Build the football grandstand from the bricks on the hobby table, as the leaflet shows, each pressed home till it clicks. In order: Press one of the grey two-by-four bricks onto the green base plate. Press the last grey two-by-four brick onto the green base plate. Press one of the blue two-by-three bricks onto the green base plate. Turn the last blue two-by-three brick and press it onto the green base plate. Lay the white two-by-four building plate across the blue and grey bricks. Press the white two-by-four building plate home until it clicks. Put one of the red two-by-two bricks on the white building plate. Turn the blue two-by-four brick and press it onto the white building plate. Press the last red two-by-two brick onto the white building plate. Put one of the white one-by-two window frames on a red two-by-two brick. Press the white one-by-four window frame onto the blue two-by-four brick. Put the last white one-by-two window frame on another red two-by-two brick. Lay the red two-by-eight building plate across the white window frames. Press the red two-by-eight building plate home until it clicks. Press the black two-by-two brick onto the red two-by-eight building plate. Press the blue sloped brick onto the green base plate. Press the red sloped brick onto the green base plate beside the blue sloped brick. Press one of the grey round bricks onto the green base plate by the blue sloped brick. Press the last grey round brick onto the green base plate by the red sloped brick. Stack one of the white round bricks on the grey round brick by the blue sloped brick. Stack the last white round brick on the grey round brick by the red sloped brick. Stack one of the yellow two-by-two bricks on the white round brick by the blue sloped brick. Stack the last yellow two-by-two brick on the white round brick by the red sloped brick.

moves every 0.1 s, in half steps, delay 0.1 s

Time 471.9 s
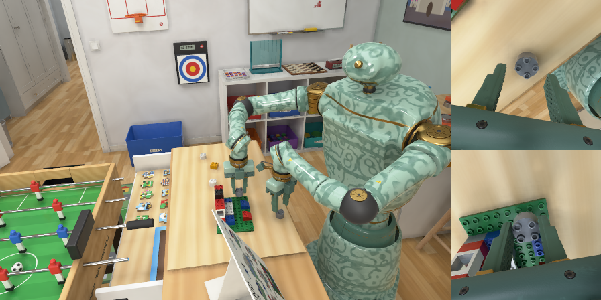C529 R506686493500600501600500506030e516626564 L543683468500600500577500563047e581631406

hold
hold
hold
R502504504
R502510504
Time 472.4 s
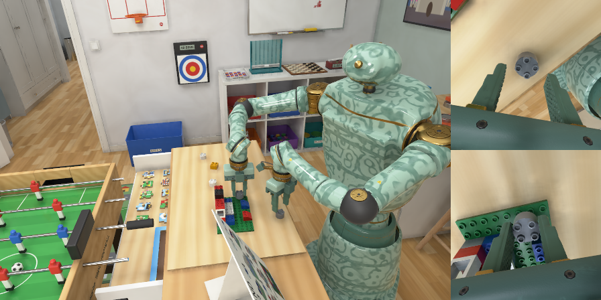C529 R506687493499600501600500506030e516626564 L543683468500600500577500563047e581631406

R500510502
R500508502500498500500
R502510500
R502514500
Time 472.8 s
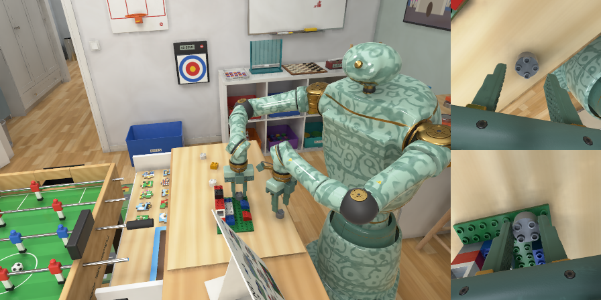C529 R506689494499600501600501507030e516627564 L543683468500600500577500563047e581631406

R502520500
R502520500
R502520502
hold
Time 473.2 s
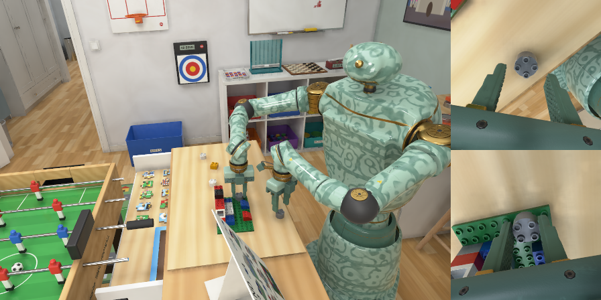C529 R506690494499600500600501507030e516627564 L543683468500600500577500563047e581631406

hold
R502510502
R502502502500500500510
R502500502500500500508
hold
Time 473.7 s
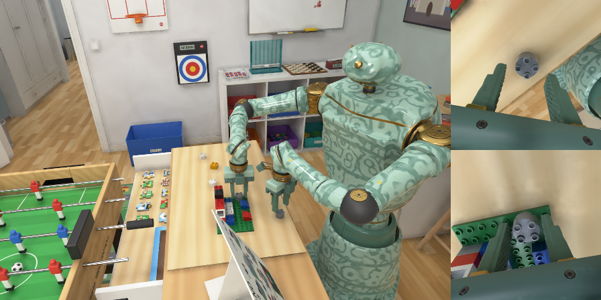C529 R506690494499600500600501507038e516627565 L543684468500600500577500563047e581632406

hold
R502496500 L502502500
R500482500 L502512500500502500500
R500468500500502500500 L502522502
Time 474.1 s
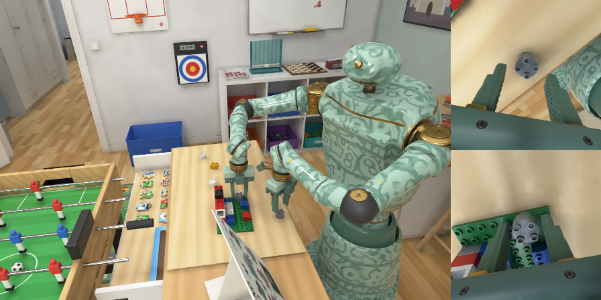C529 R506689494499600500600501507038e516627565 L543685468500600500578500563047e581632406

R493466509500504500500 L500530502500502500500e507530507
R480474520500508500500 L500532502
R461486538500518500500 L502522500
R445494554500526500509 L502510500500500500460
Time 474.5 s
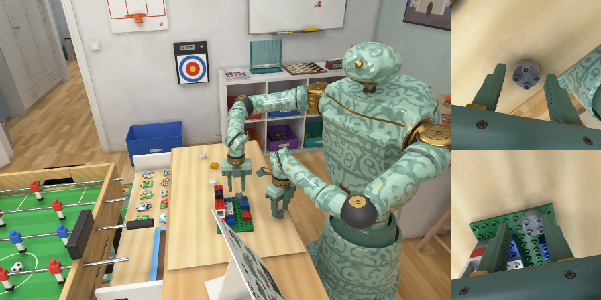C529 R502683498499600500600501499038e516623569 L543691469500600500578500562047e582638407

R434498567500530500500 L500504500500500500460
R427500572500532500500 L500502502500500500460
R429500570500530500500 L502500500500500500490
R439500561500528500500 L502500500500500500490
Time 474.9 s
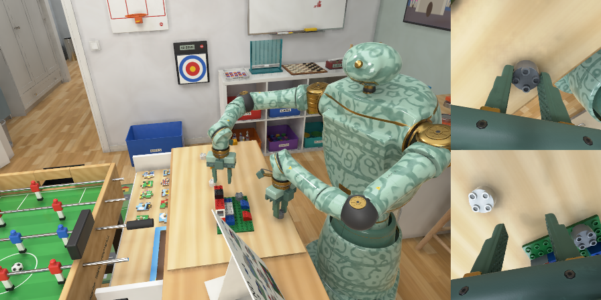C529 R488683511500600500598500479047e518622576 L543691469500600500578500562031e583638407

R457498545502520502500 L502500500500500500490
R475498525502512502500
R489498511
R496500504500502500500
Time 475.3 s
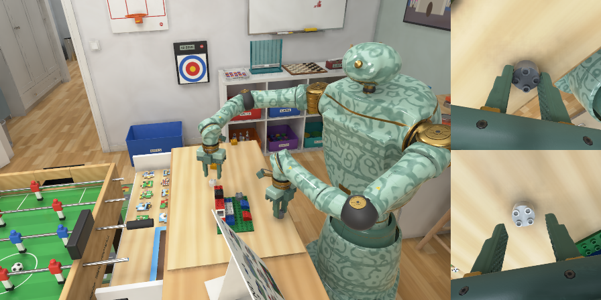C529 R480683520499600501594501466047e520622580 L543691469500600500578500562031e583638407

hold
R502498500
L500496500
L492482497
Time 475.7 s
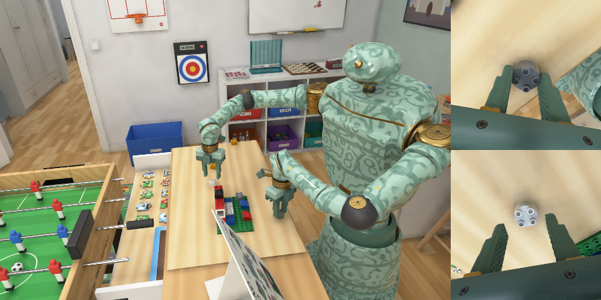C529 R479683520500600501594501466047e520622580 L543691469500600500578500562031e583638407

L481464492500502502500
L456452481500504502500
L431450470500506500500
L410466463500506500500
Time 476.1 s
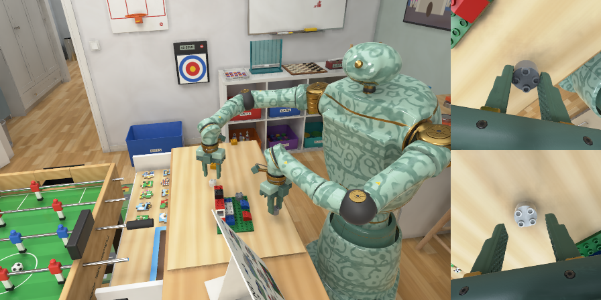C529 R479683520499600501594501466047e520622580 L534682464500600500580500560031e580631408

L400486458500506502500
L406496459500506502500
L422502465500506502500
L450514476
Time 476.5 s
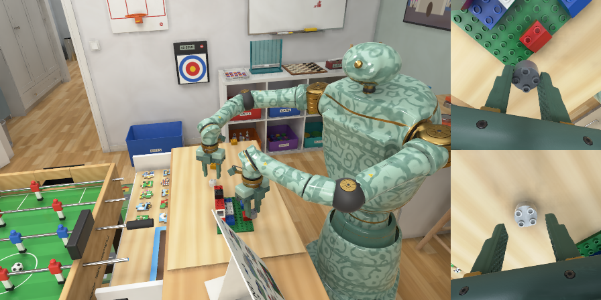C529 R479683520499600501594501466047e520622580 L515680457501600501582499557031e576629415

L475524487500502504500
L491528495
L498526500
L500516500
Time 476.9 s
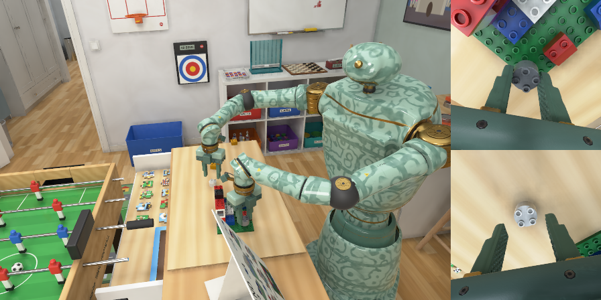C529 R479683520499600501594501466047e520622580 L510686454499600500583500555031e575632420

hold
hold
hold
L502504500500502500500
L502510498
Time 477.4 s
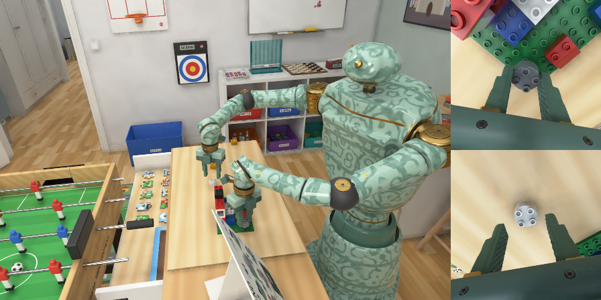C529 R479683520499600501594501466047e520622580 L510687454499600500584501555031e575632420

L500510498
L500508500
L502510502
L502514500
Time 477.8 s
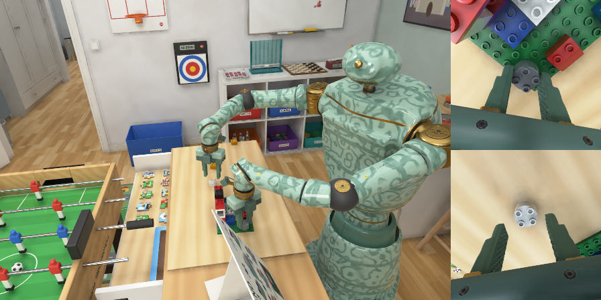C529 R479683520499600501594501466047e520622580 L510689454499600500584501555031e575633420

L502520500
L502522500
hold
hold
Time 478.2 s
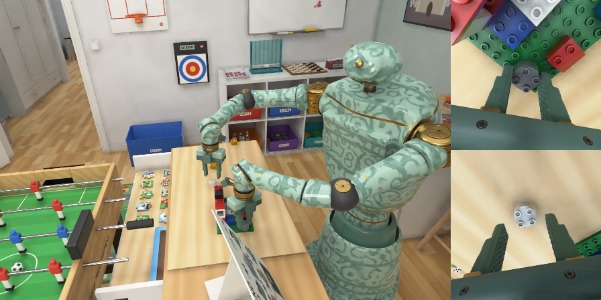C529 R480683520499600501594501466047e520622580 L510690454499600500584501554031e575634421

L502510500
L502502500500500498510
L502500500500500498508
R502500500 L502494502
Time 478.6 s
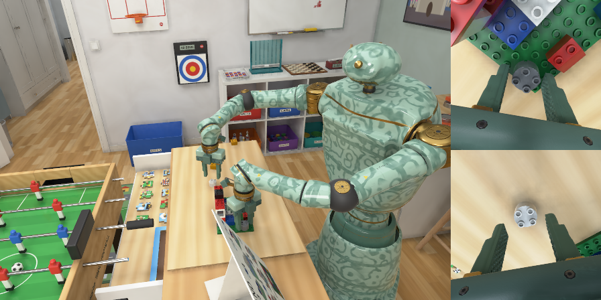C529 R479683520500600501594501466047e520622580 L510690454500600500584500554039e575634420

R502510502 L502478500
R500524502 L504460498
R500532502500502500500 L519434488
R502534502 L539410476500500500521
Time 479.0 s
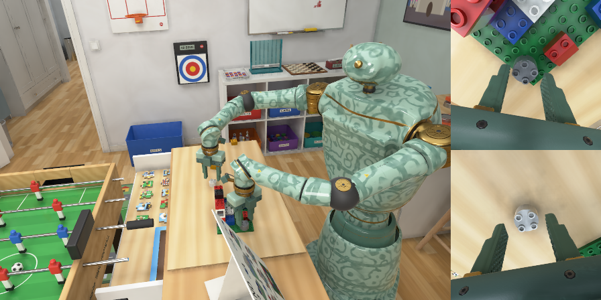C529 R479688521500600501594500465047e520624579 L512681453499600500584500555039e575630417

R502522500 L567402461
R500510500500500500460 L589408448
R500502498500500500460 L604436438
R502500498500500502461 L608464436e569478405
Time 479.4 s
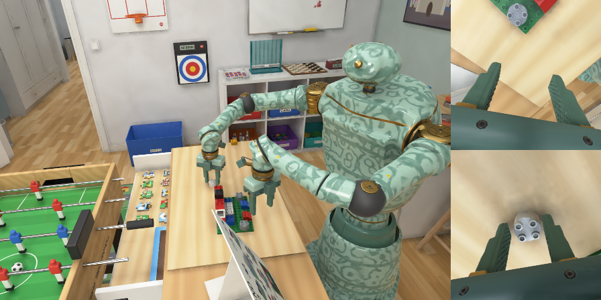C529 R479691521500600501594500465030e520625579 L526664444498600500584501554060e581622401

L602484439e572492420
R502500502500500500500 L591496446498500496500e570496434
L567500461
L543500477
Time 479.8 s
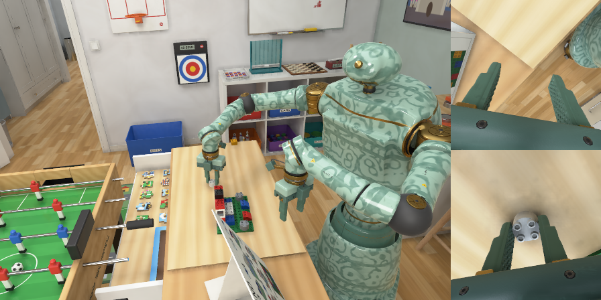C529 R479691521499600501594501465030e520626579 L548661431499600500584501555060e600619381

R500500500 L521500490
L506500497
hold
hold
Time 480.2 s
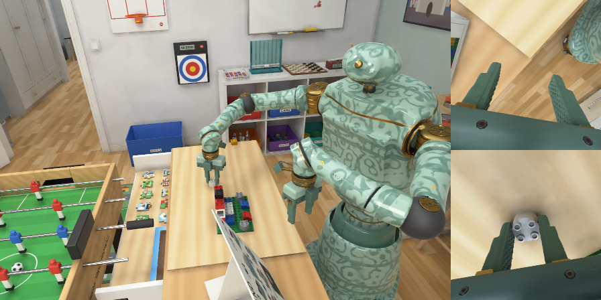C529 R479691521500600501594501465030e520626579 L550661429500600500584500555060e602618379

R504482496500498500500
R514462487500494500500
R529446473500488500500
R543440459500482500500
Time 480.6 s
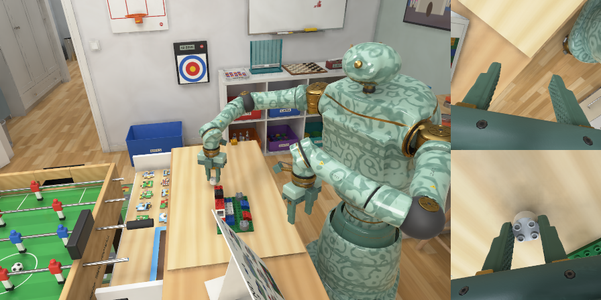C529 R481686518499600501595501468030e520624579 L550661429500600500584500555060e602618380

R555458446500476500500
R563482439500472500500
R566494435500470498500
R566498435500472498500
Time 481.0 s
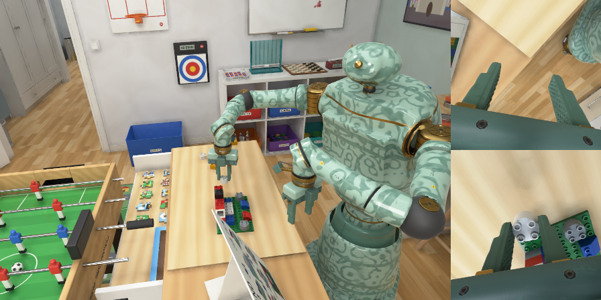C529 R494679506499600501599501486030e518620575 L550661429500600500584500555060e602618380

R559500442500476500500
R550500453500478500500
R532502469500486500500
R516506486498494500500
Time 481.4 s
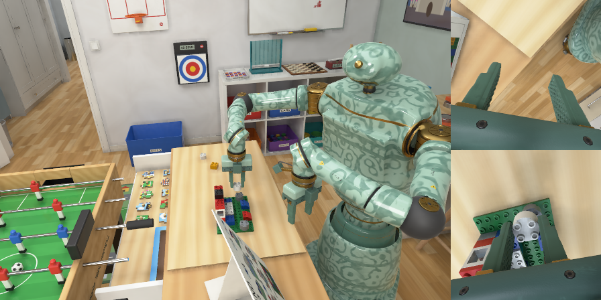C529 R506679494499600501600501505030e515621565 L550661429500600500584500555060e602618380

R507514495
R502518500
R502512500
hold
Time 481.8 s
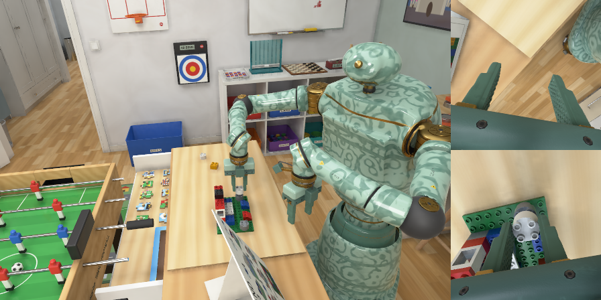C529 R507682493499600500600501506030e516623565 L550661429500600500584500555060e602618380

hold
hold
R498504502500498500500
R498510502
R500510500
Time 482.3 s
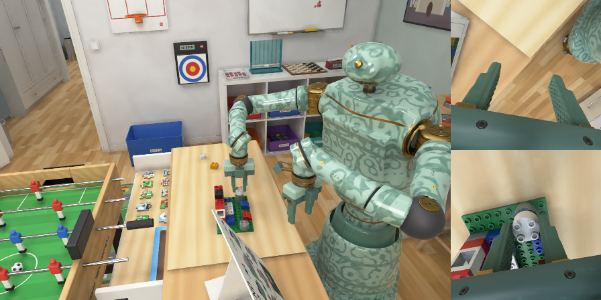C529 R506683493499600500600501507030e516623565 L550661429500600500584500555060e602618380

R500508500
R500510500
R500514500
R500520500
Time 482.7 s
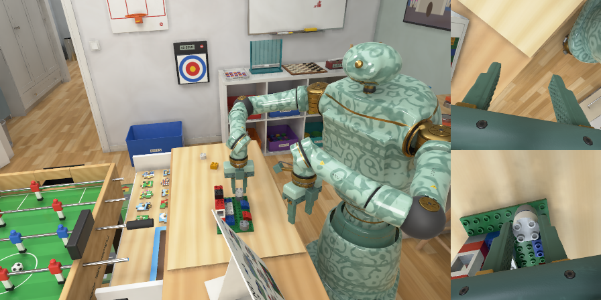C529 R506685493499600500600501507030e516624565 L551661430500600500584500555060e602618380

R500520500
R500520502
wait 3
R500510500
R500502502500498500510
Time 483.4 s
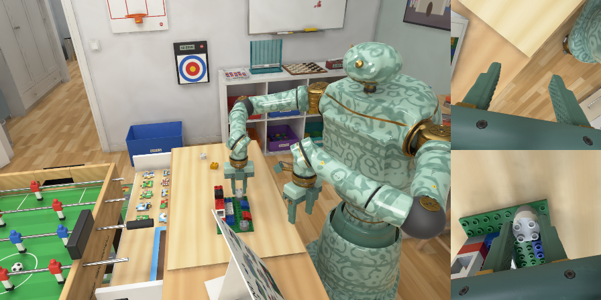C529 R506685493499600500600501507030e516624565 L551661430500600500584500555060e602618380

R500500500500498500508
hold
hold
R502496502
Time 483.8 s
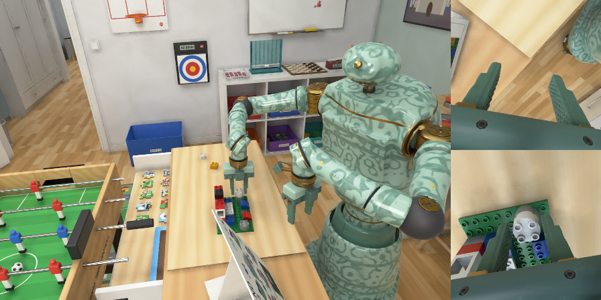C529 R506685493499600500600501507038e516624565 L550661429500600500584500555060e602618379

R500482502
R498466504500502500500
R494464517
R484472536500504500509
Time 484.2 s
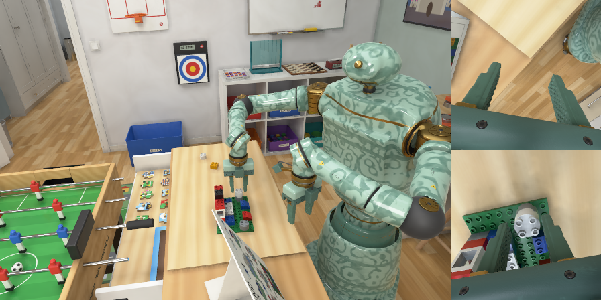C529 R506680494499600500600501507038e516621566 L550661429500600500584500555060e602618380

R471484563500508500500
R460494584502512500500
R453498595502512500500
R450500601500512500500
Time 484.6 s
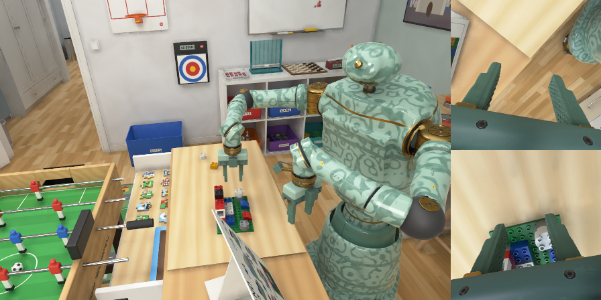C529 R500678506499600500600501501047e518619576 L550661429500600500584500555060e602618380

R452500601500512500500
R452500601500514500500
R450500601502514500500
R450500603502512500500
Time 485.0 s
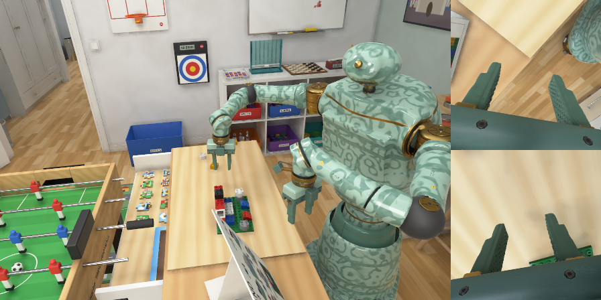C529 R487678532499600500599501490047e526617594 L550661429500600500584500555060e602618379

R450498601500512500500
R452498601500514500500
R452500601502514500500
R452502599502512500500
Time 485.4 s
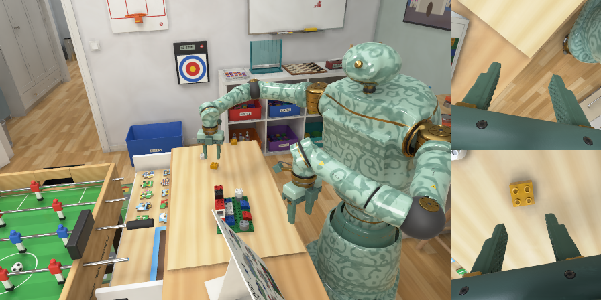C529 R476678554500600500598500480047e531616601 L550661429500600500584500555060e602618379

R455510593500512500500
R460518582500510502500
R471524559502508502500
R482522534
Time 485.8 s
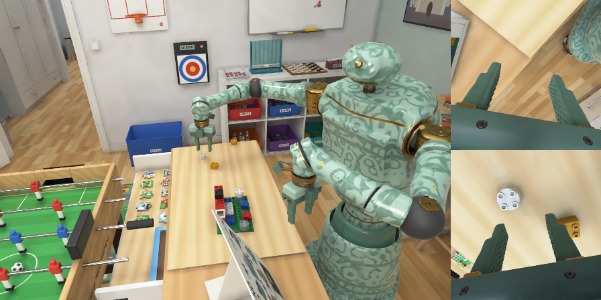C529 R468680572500600500596500473047e533616602 L550661429500600500584500555060e602618379

R490514515 L502500500
hold
hold
R502498498500502500500
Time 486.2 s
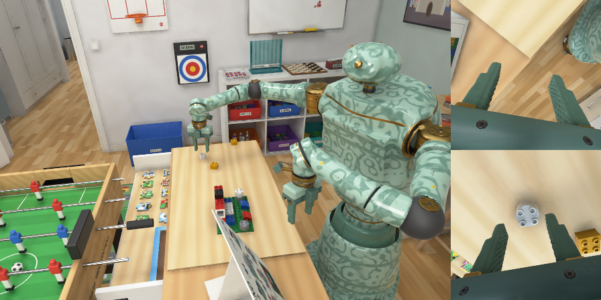C529 R465683577500600501596500471047e532617601 L550661430500600500584500555060e602618379

hold
R500498500500500500500
hold
hold
R504512500
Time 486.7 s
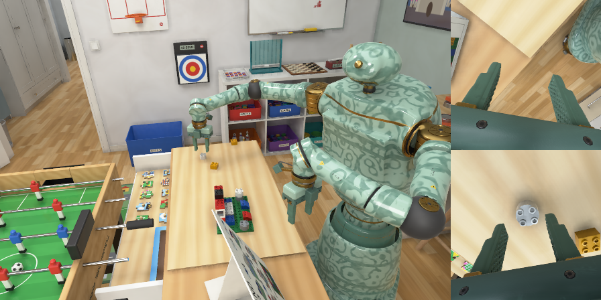C529 R465683577500600501596500470047e532617601 L550661430500600500584500555060e602618380

R504524502500502500500
R504532502
R504534502
R502522502
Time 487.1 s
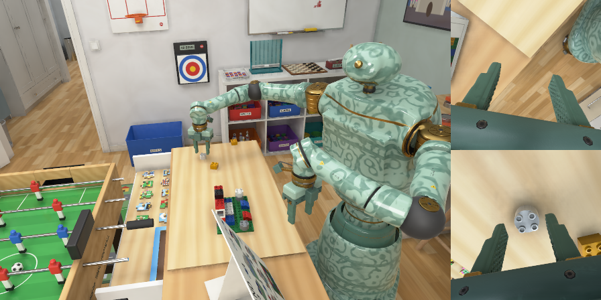C529 R465689577500600501595500470047e532619601 L550661430500600500584500555060e602618379

R500508500
hold
R502500500
R502500500500500500460
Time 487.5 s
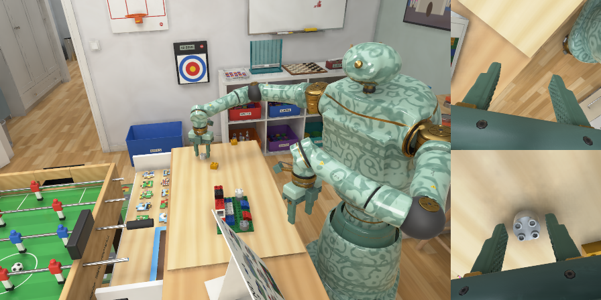C529 R466691577500600501595500470047e532620601 L550661430500600500584500555060e602618379

R502500500500500500460
R500500500500500500460
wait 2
R502498500500500500461
hold
